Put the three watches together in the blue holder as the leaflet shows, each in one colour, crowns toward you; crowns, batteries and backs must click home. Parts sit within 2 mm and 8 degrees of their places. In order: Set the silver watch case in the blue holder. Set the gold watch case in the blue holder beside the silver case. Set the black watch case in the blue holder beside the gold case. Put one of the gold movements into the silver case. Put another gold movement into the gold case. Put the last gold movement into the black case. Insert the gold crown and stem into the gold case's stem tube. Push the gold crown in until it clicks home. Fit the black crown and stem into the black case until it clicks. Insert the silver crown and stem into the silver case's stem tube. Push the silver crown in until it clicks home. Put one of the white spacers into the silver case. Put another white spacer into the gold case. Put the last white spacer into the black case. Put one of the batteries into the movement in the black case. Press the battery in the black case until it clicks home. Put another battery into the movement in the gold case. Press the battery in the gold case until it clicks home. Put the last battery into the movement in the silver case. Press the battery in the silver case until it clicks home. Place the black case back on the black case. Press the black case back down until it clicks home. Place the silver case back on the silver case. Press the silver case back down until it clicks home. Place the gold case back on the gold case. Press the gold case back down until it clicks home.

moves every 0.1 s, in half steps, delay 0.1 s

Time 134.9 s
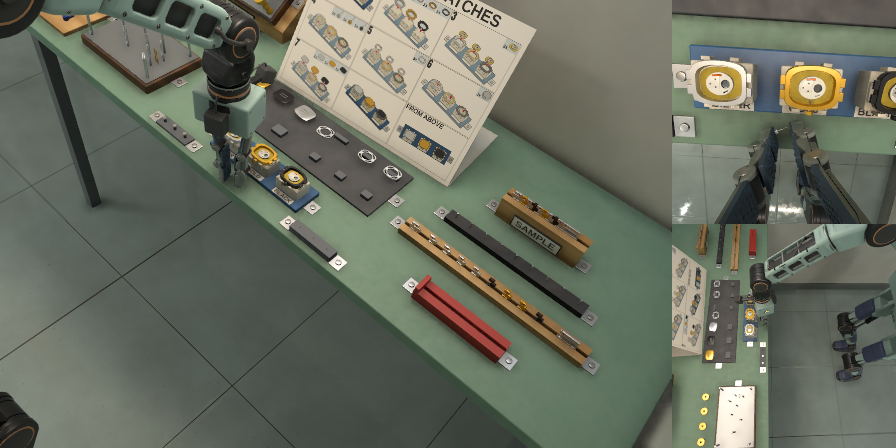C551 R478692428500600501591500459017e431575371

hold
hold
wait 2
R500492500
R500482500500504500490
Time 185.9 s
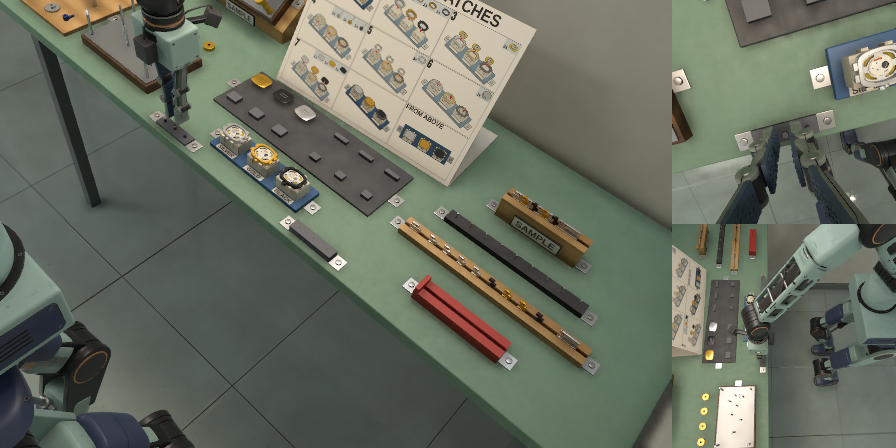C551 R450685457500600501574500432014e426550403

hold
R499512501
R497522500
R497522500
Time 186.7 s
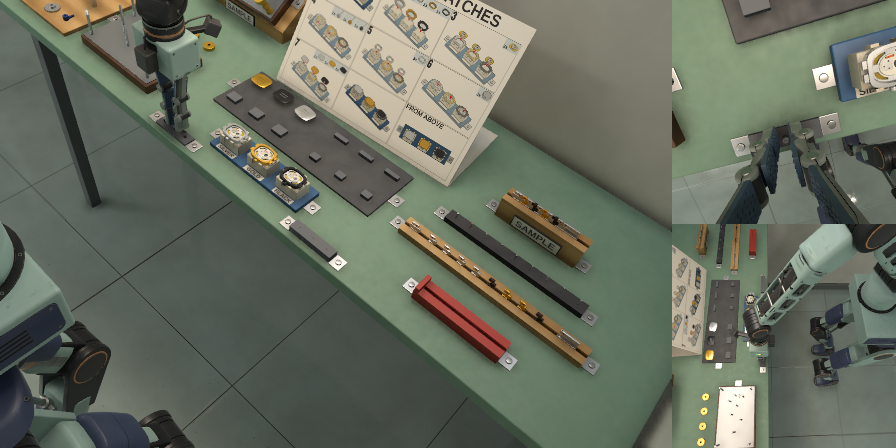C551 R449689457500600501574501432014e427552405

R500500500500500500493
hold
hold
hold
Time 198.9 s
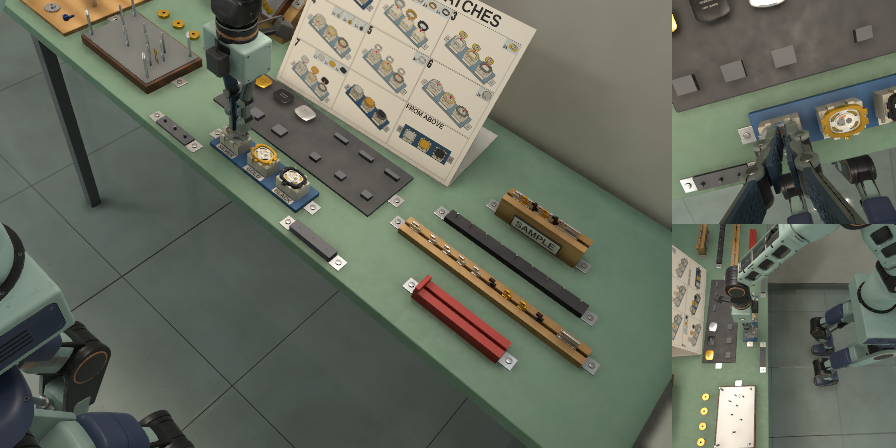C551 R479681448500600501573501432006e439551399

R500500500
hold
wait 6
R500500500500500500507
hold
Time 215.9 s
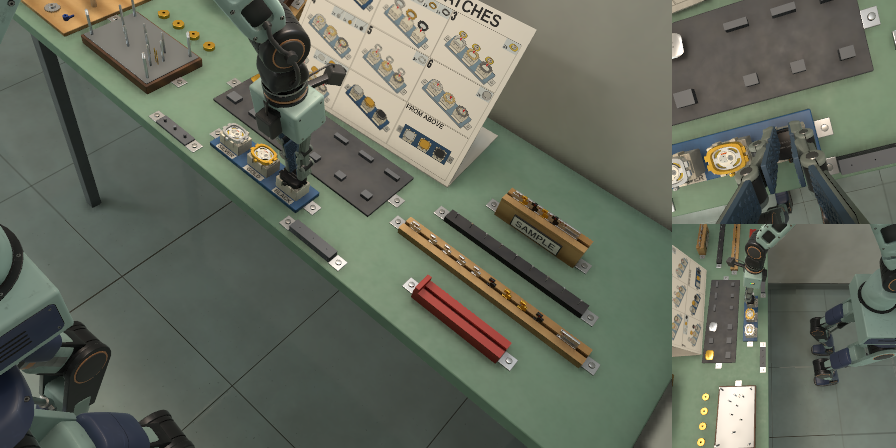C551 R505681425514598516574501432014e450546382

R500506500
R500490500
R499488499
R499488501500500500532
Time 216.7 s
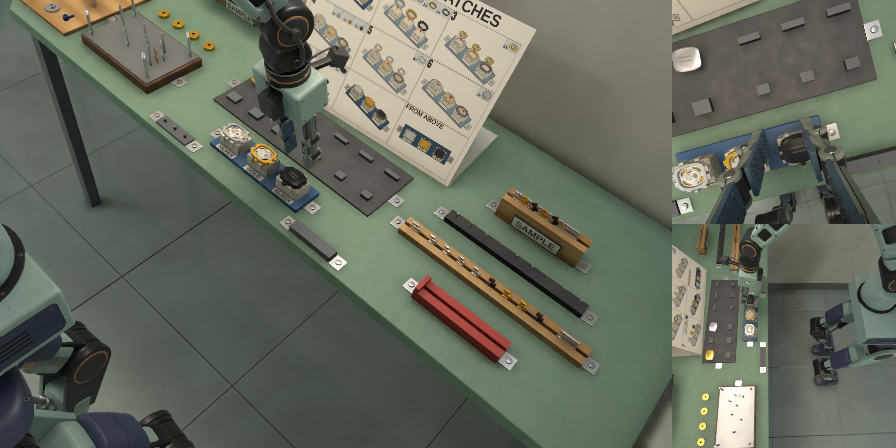C551 R506676431514598516572501431045e447545382

R508498591500506500500
R508502591501506499500
R508508591501506499500
R508512588
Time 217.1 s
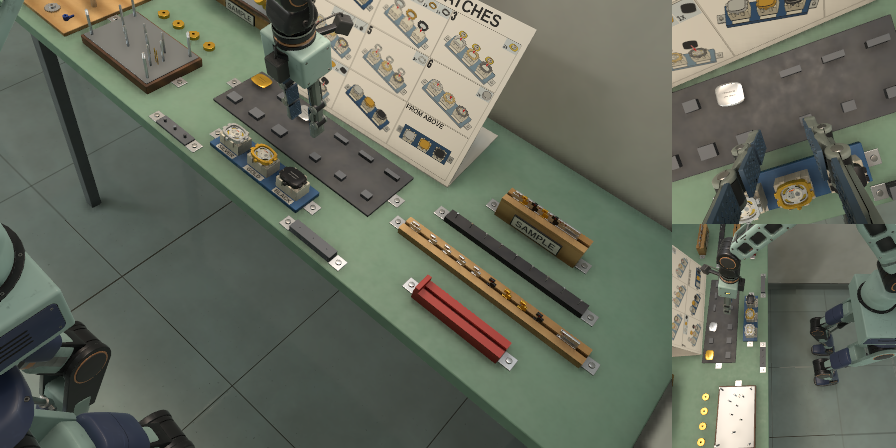C551 R507675450514598515569501428046e446550393

R508520588501506499500
R508526582501506499500
R507528564501504499500
R504528541501504499500
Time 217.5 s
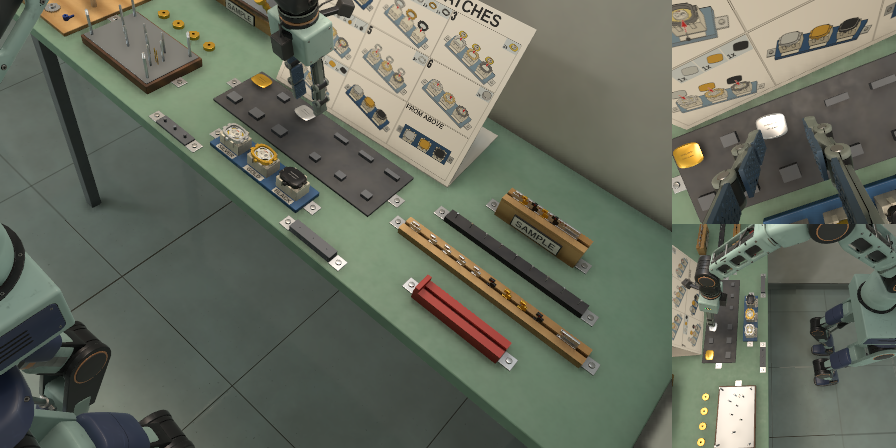C551 R509680468515598514566501425046e447561405

R501522521
R500516508
R501506501
hold
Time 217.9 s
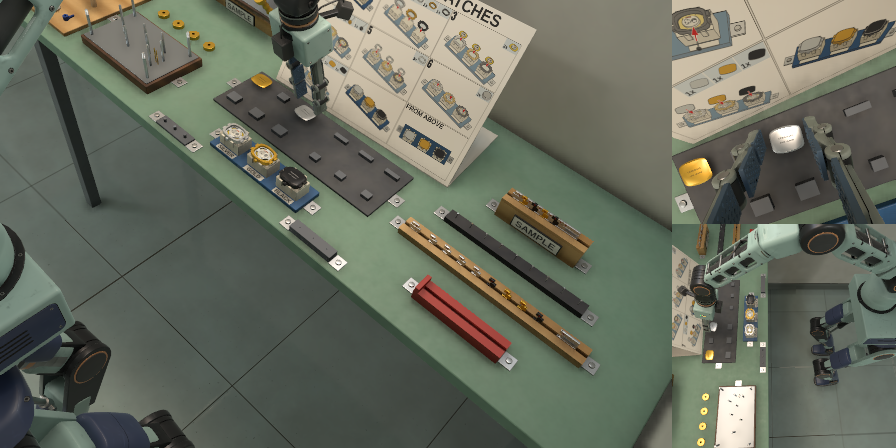C551 R509684473516598514565501424046e448567410

hold
R500500500
R500502500
R497512500
R496522499
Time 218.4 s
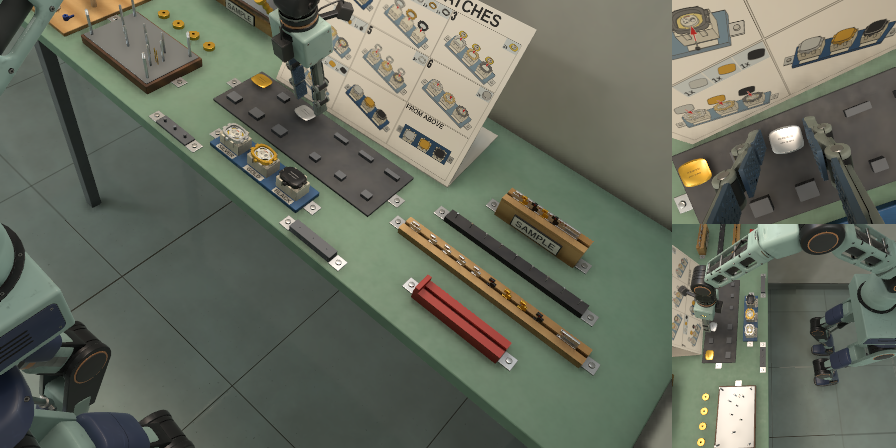C551 R509684473516598515565501424046e448567410

R497522500
R499516501
hold
R500502500
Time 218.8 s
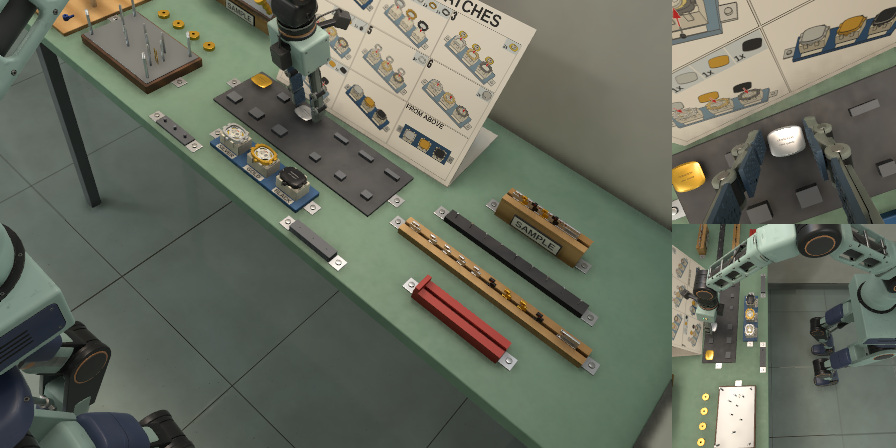C551 R509688473516598514565501424046e448569411

R500500500500502500488
hold
hold
hold
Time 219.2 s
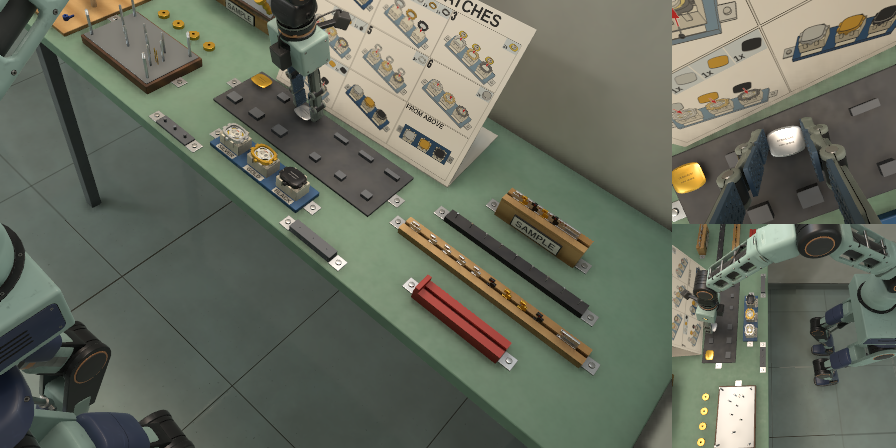C551 R508688473516598514564501423039e448569411

hold
hold
R500486500
R499472499
R489458491500498500500
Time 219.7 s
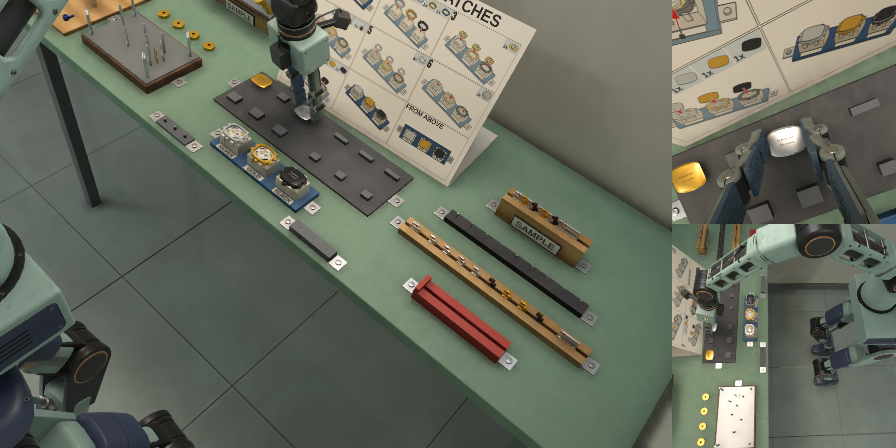C551 R509687473516598514564501423039e448569411

R475452480500496500500
R454452464499494501500
R438460452499492501500
R428472444499492501500
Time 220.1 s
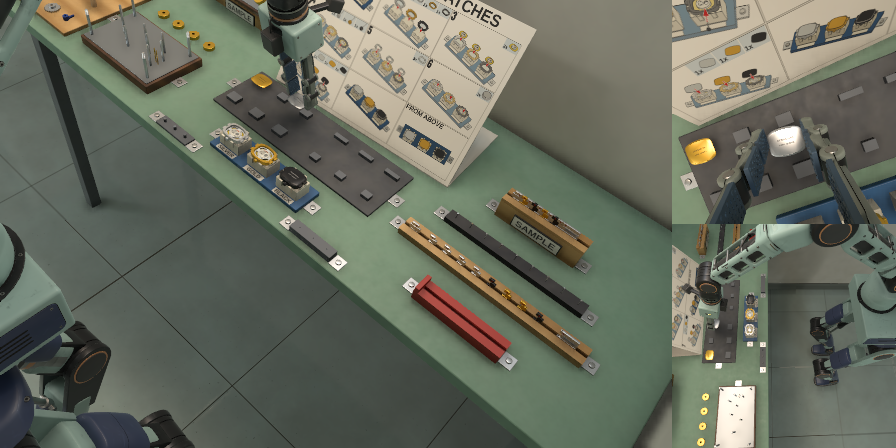C551 R503678469516598515566501425039e443559405

R424482440499494501500
R423492442499492501500
R428502444499492501500
R444510457499494501500
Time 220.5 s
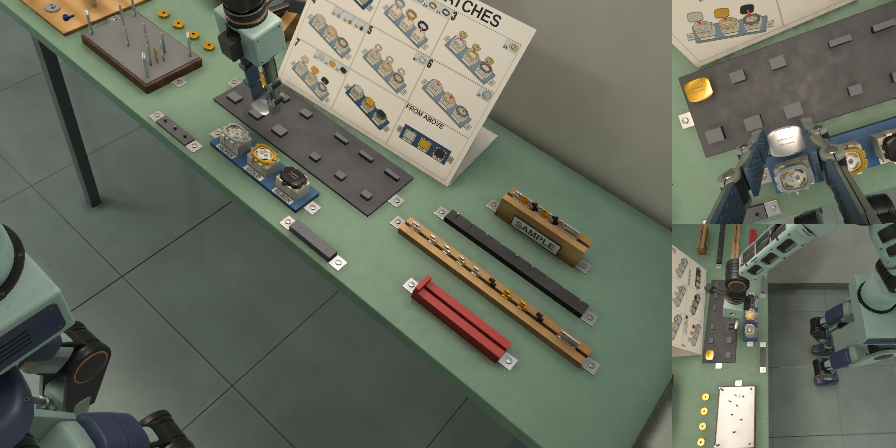C551 R485673454515598516571501430039e433544393

R462514470499496501500
R479516484
R490514493499498501500
hold
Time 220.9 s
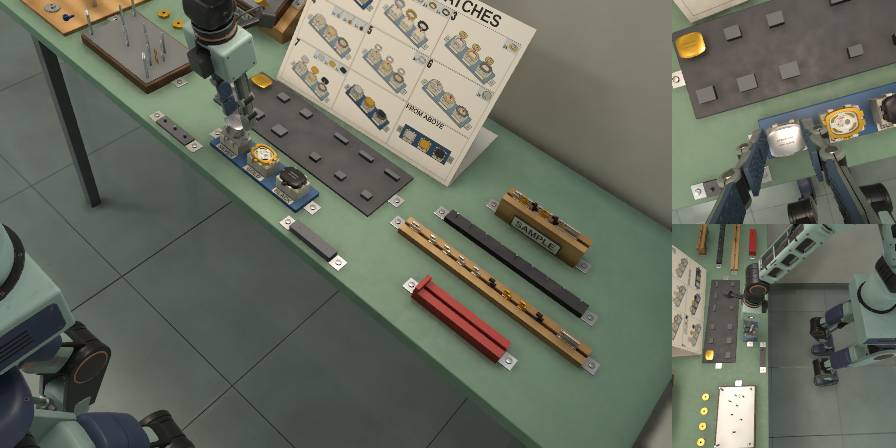C551 R478676449514598516573501431039e431543392

hold
hold
R500512500
R503522500500498500500e507510516
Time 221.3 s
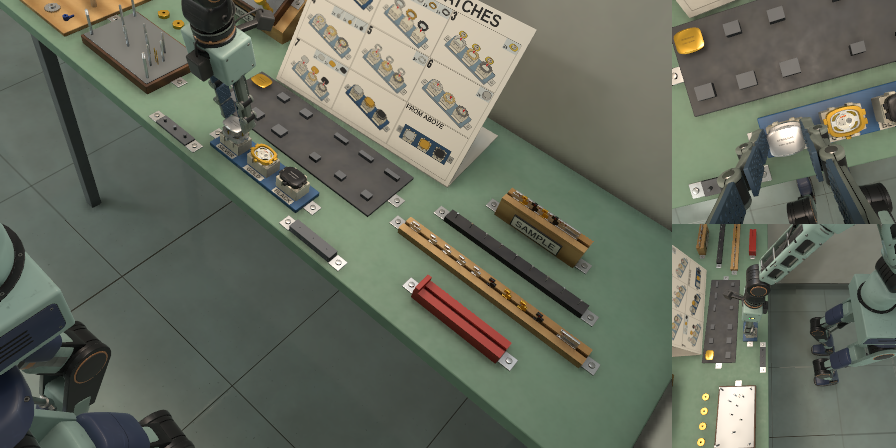C551 R478677449513598516573501432039e432543392

R503522500e506510514
R500512500
hold
R500502500500500500510
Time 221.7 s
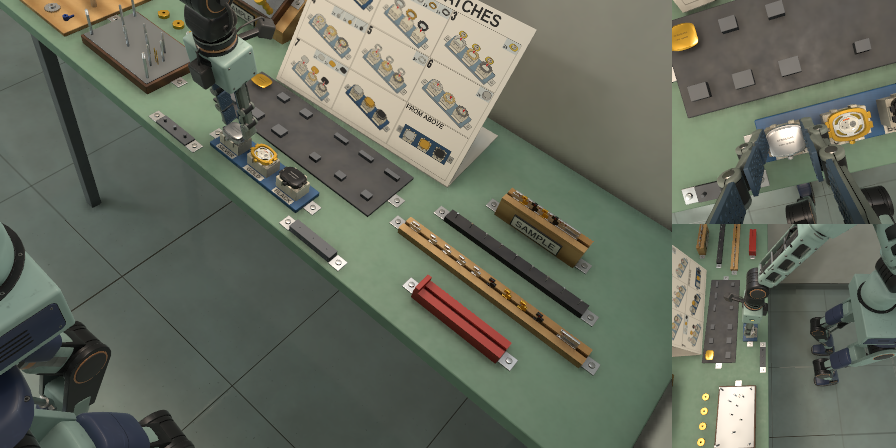C551 R478681449513598516574501433039e433545394

R500500500499500501506
R500500500
hold
hold
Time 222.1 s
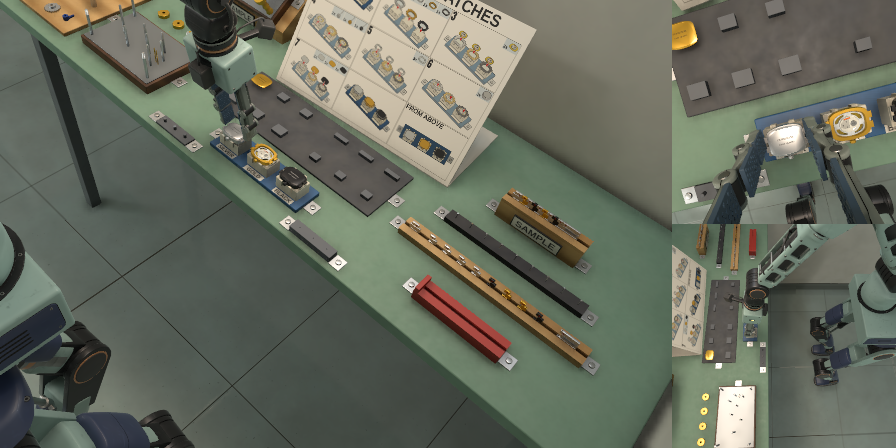C551 R478681449513598515574501433045e433545395

hold
R500496500
R500492500500500500469
R503494503
R503498506
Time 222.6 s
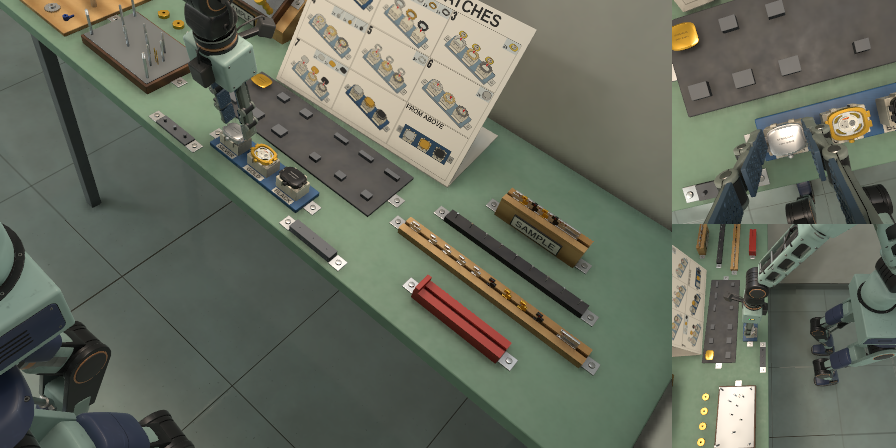C551 R478680449513598515574501433038e433545394

R501504504
R500508500
R500518500
R500526500
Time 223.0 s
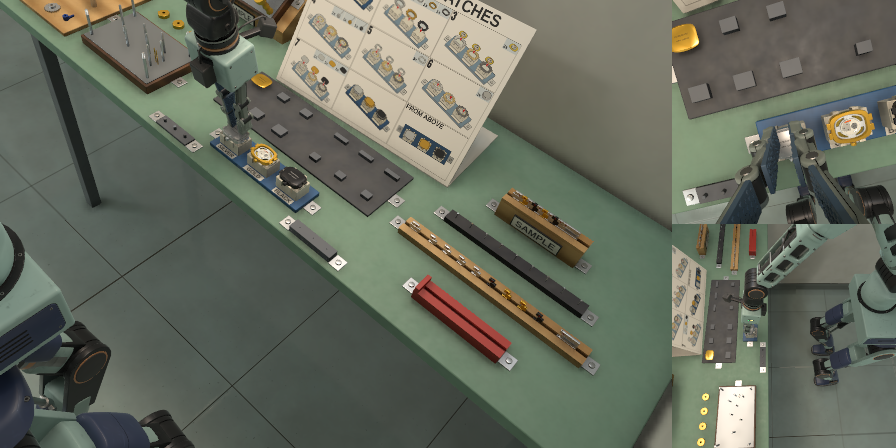C551 R478681449513598515574501433014e433546395

R500526500
R500524500
hold
hold
R500506500500500500500
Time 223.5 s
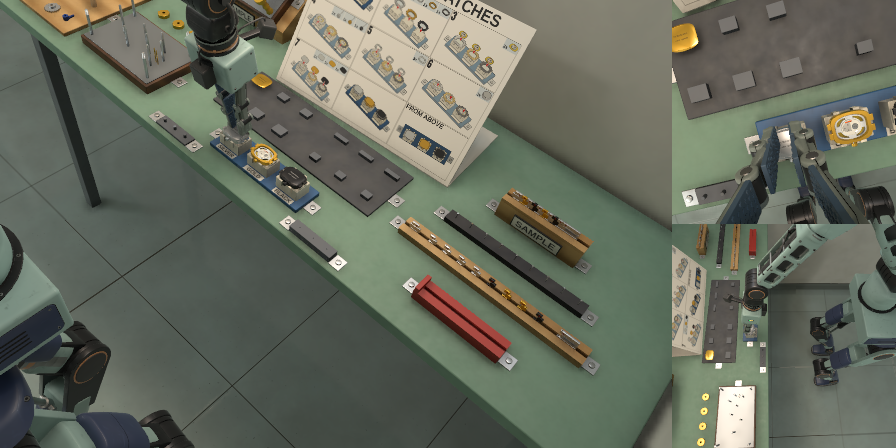C551 R478681449513598516574501433014e433546395

R500490500
R500488500
R500488503501500499532
R504484524
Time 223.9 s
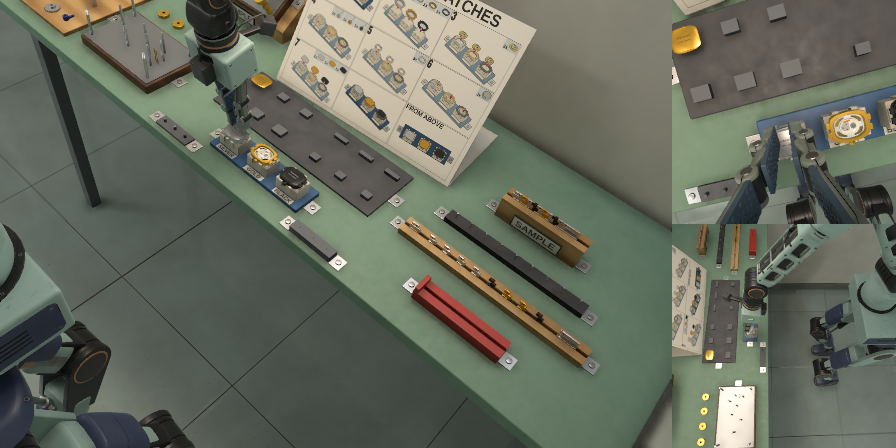C551 R478679450513598516574501433014e432545394

R511474551
R515478578
R519490596
R519502605
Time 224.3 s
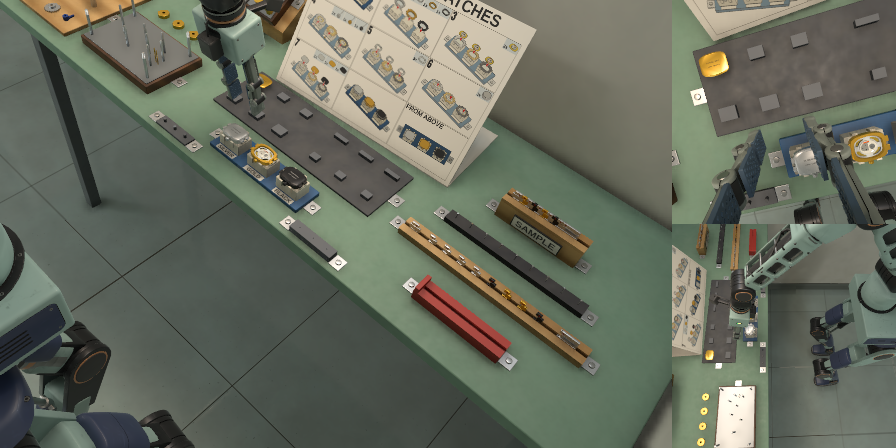C551 R481675462513598516574501433046e432547398

R519508605
R519518605
R518526598
R515530578
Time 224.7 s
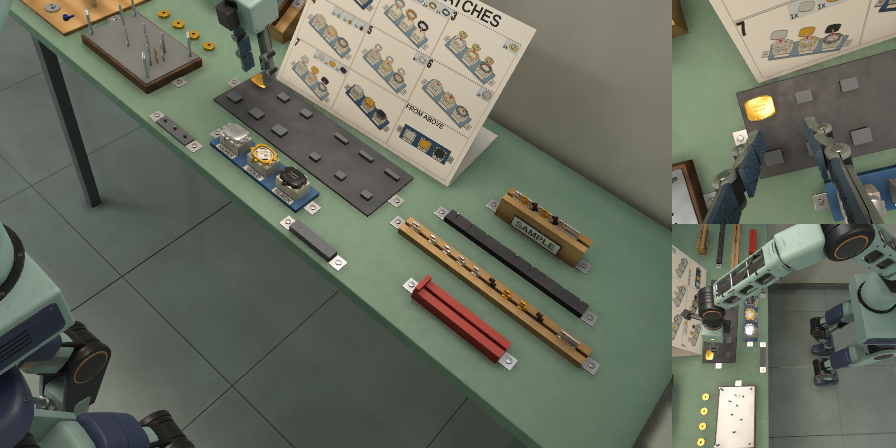C551 R484678484513598515574501432046e434560411

R510530552
R506522525503500497500
R503516511
R501508504
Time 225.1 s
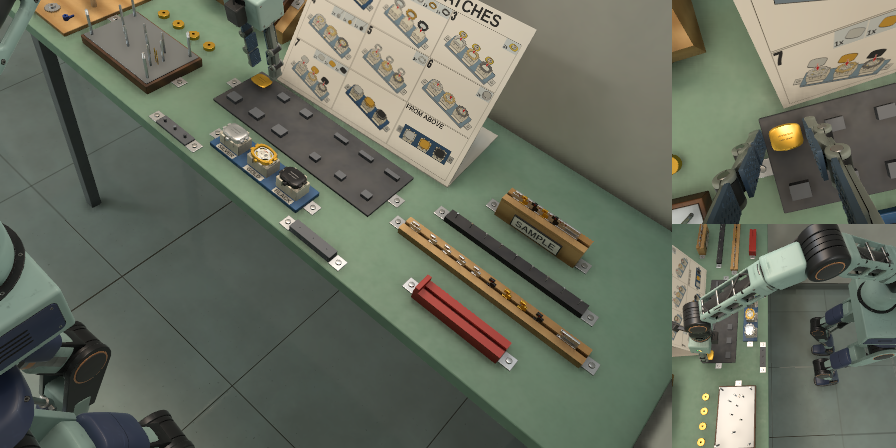C551 R486683494514598515574500432046e436571418

R500504500
hold
hold
R500510500
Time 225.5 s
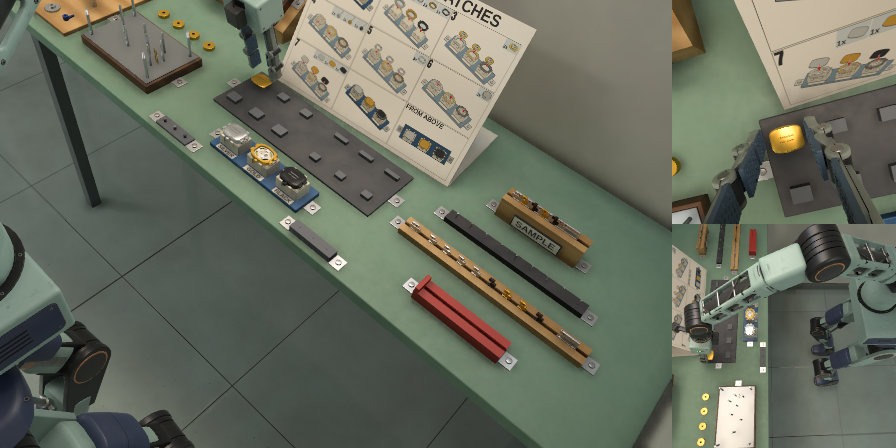C551 R486684494514598516574500432046e436572419

R499520499
R499520499
R499514499
R500508500
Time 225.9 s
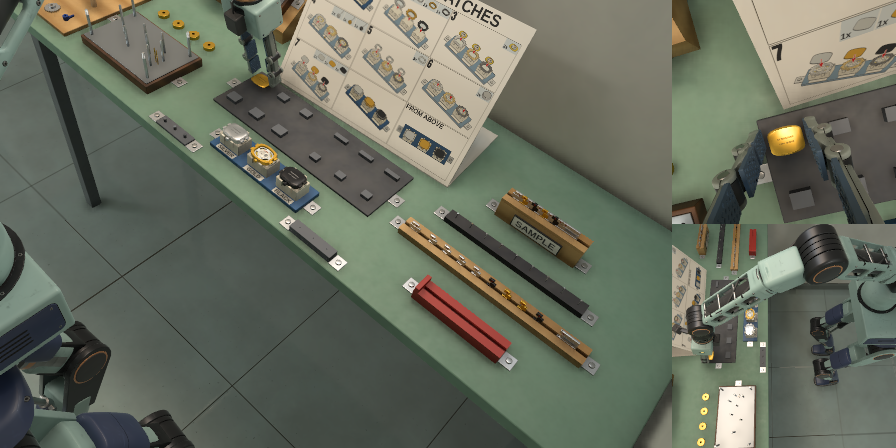C551 R486688494514598516574500432046e437573420

hold
hold
R500498500501502501488
hold
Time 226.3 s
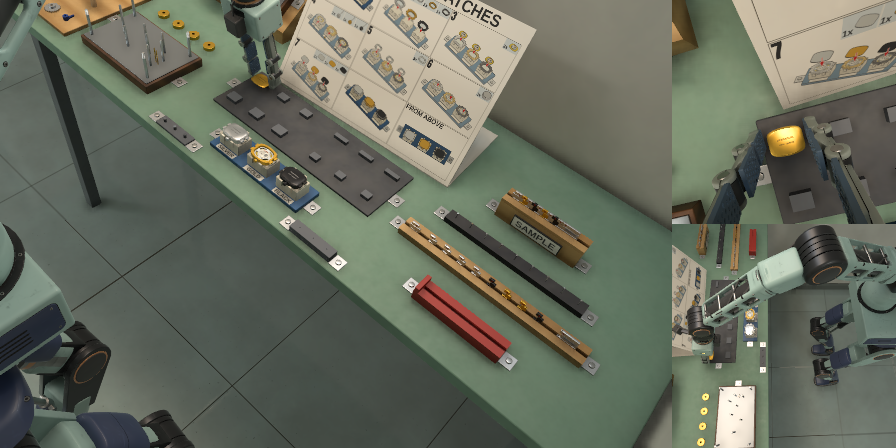C551 R486688494514598516573501432046e437574420

R500500500500500500500
hold
hold
hold
R500488500
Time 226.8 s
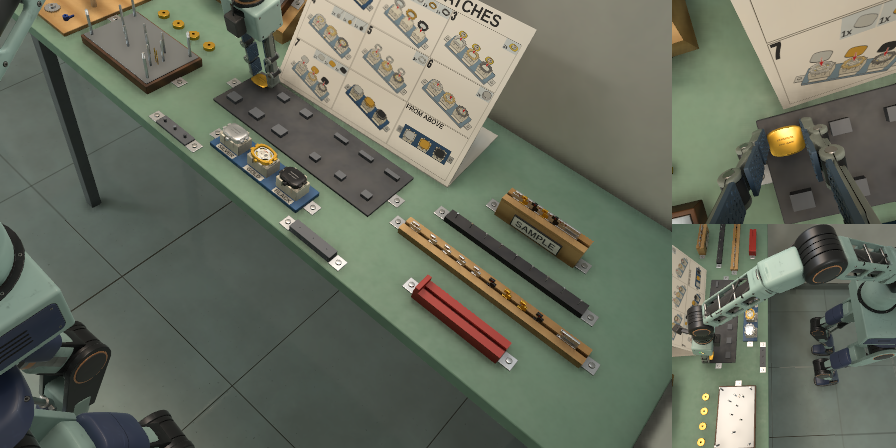C551 R486688494514598516573501432039e437574419

R500472497
R501456487
R502452470500500500500
R505452445501500499500
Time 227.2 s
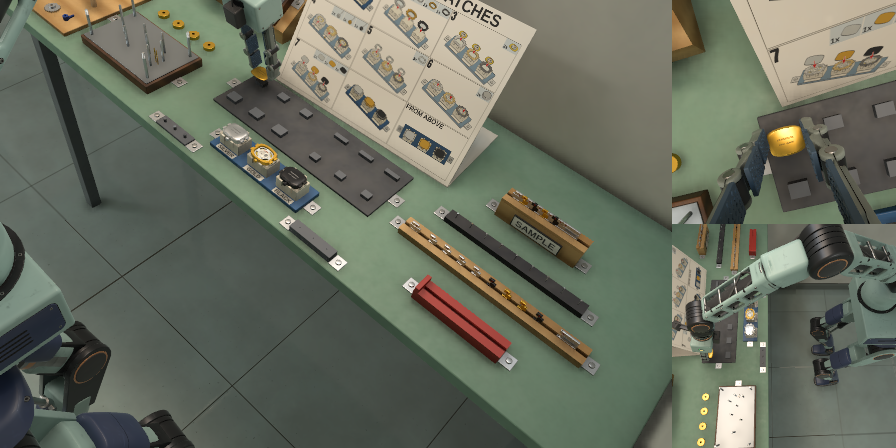C551 R486681492514598516573501432039e436570418

R508458422
R508470411
R506478410500500500500
R506486410
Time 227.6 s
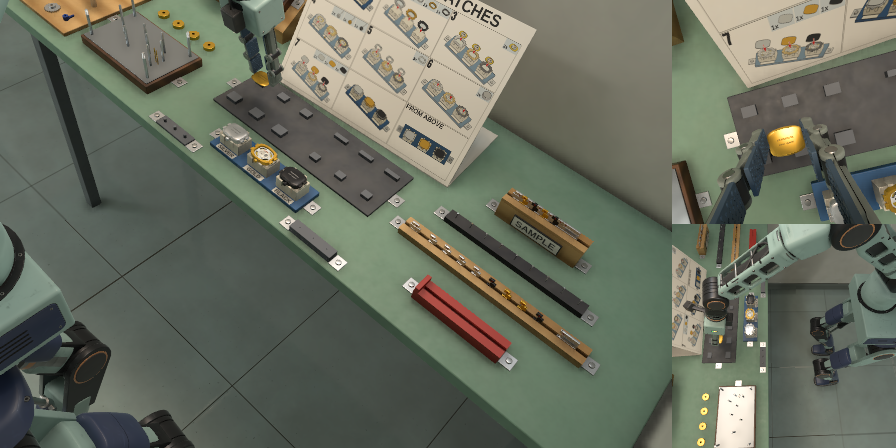C551 R488673473515597518574501432039e435553404

R506490407
R506494407500500500500
R505498405
R505506405
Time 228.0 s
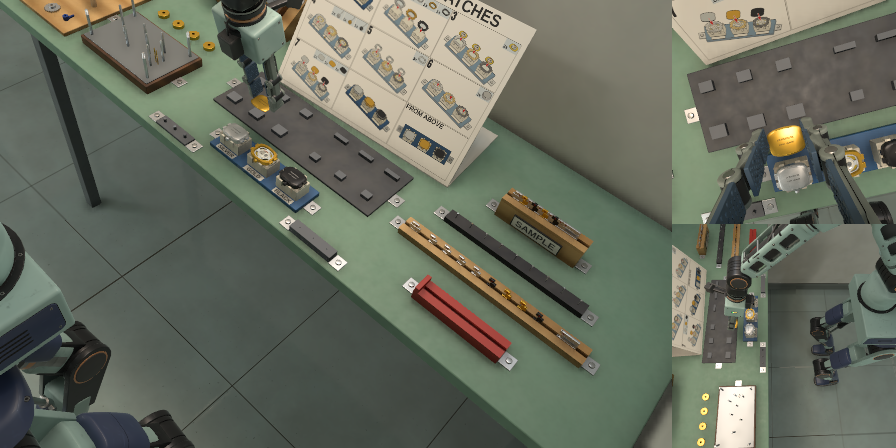C551 R489671455515597519574502432039e435546394

R506514410499500499500
R506518432
R505520453500500500500
R503518475
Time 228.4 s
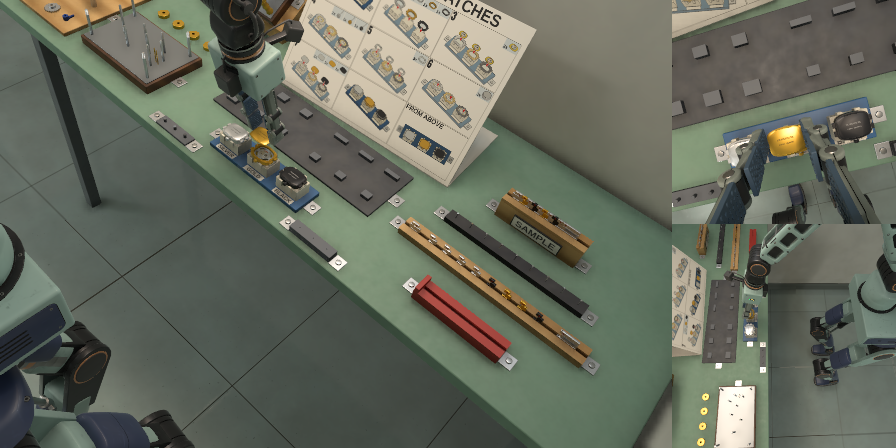C551 R490675437516597519574501432039e438541384

R500512492
R499506499
hold
hold
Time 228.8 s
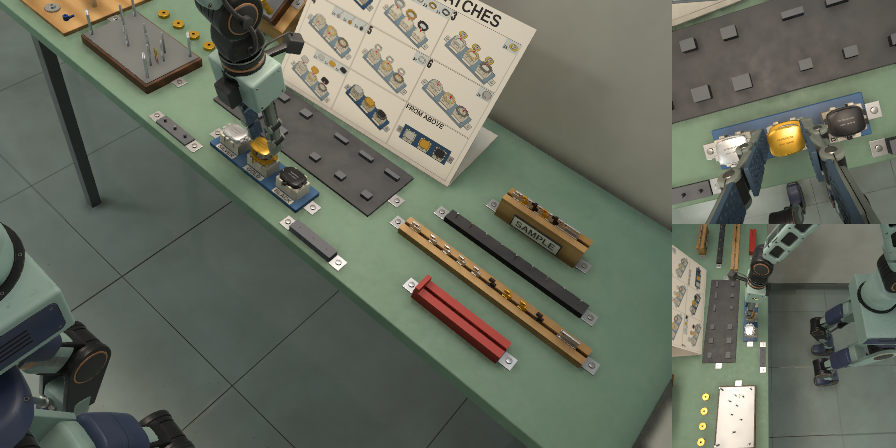C551 R491677436516597519574501433039e439541384

hold
R501512501
R504520501
R504520501
R503512500
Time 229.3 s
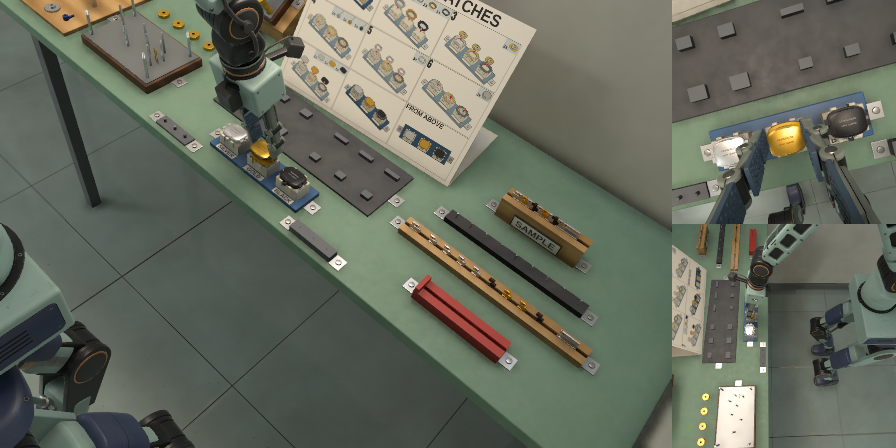C551 R491679436516597519574501433039e440543385

R500506500
R500502500500500500510
R500500500500500500506
hold
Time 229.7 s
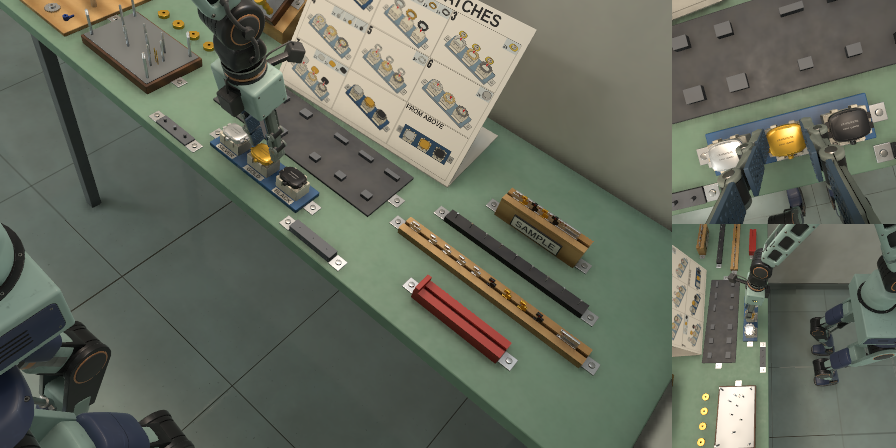C551 R491681436516597519574501432040e441544386

hold
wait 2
R500496500
R500494500500500500469
R501494501
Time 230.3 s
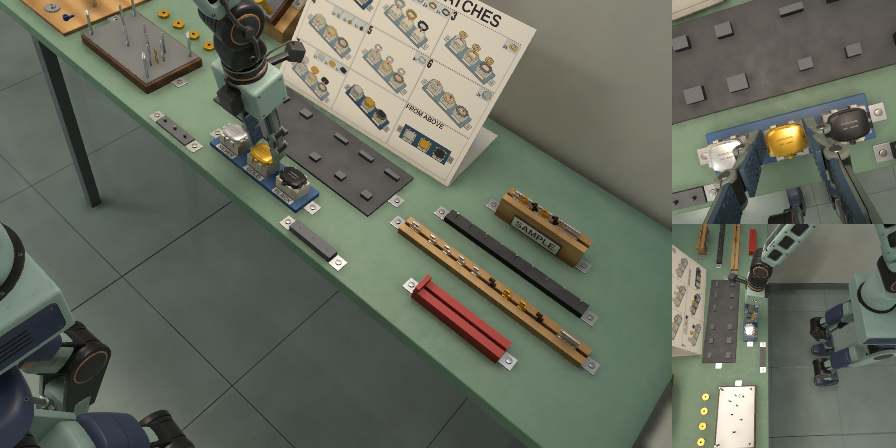C551 R491680436516597519574501432044e441543386

R504498504
R504502504
R501508501
R500518500
